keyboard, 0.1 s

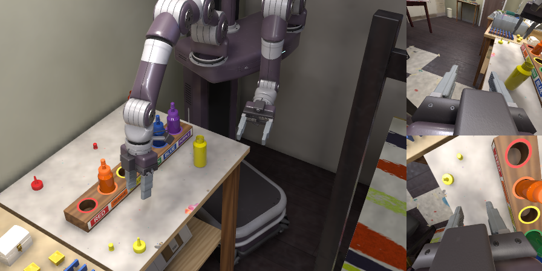R -173 886 901, -7 98 -17, -72 6 69, 50. L 148 901 1142, -31 26 -91, -95 0 32, 68. Base. Camera 997, 0 62 79, 100 0 0

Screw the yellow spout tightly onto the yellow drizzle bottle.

R> d1 f9 s22 k1 q6 j1
